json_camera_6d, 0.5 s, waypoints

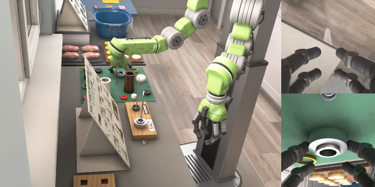R -105 -124 1853, 3 38 92, -98 -15 10, 50, tips 18 -33 147, 18 33 147, -18 29 146, -18 -29 146. L 228 148 1169, -7 85 52, 60 45 -66, 21, tips 18 18 147, 18 -18 147, -18 -18 146, -18 18 147. Base. Camera 887, 8 -85 -51
{"right": {"position": [-0.105, -0.124, 1.853], "rotation": [-0.171, 0.913, -0.371, -0.985, -0.146, 0.095], "gripper": 0.050, "thumb": [0.018, -0.033, 0.147], "index": [0.018, 0.033, 0.147], "middle": [-0.018, 0.029, 0.146], "ring": [-0.018, -0.029, 0.146]}, "left": {"position": [0.228, 0.148, 1.169], "rotation": [0.794, -0.263, 0.548, 0.603, 0.449, -0.659], "gripper": 0.021, "thumb": [0.018, 0.018, 0.147], "index": [0.018, -0.018, 0.147], "middle": [-0.018, -0.018, 0.146], "ring": [-0.018, 0.018, 0.147]}, "base": [0.000, 0.000, 0.000]}

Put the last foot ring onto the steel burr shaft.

{"right": {"position": [-0.109, -0.145, 1.825], "rotation": [-0.138, 0.918, -0.372, -0.990, -0.125, 0.060], "gripper": 0.033, "thumb": [0.018, -0.020, 0.144], "index": [0.018, 0.018, 0.143], "middle": [-0.018, 0.016, 0.144], "ring": [-0.018, -0.016, 0.144]}, "left": {"position": [0.228, 0.148, 1.169], "rotation": [0.794, -0.263, 0.548, 0.603, 0.449, -0.659], "gripper": 0.021, "thumb": [0.018, 0.018, 0.147], "index": [0.018, -0.019, 0.146], "middle": [-0.018, -0.017, 0.146], "ring": [-0.018, 0.018, 0.147]}, "base": [0.000, 0.000, 0.000]}
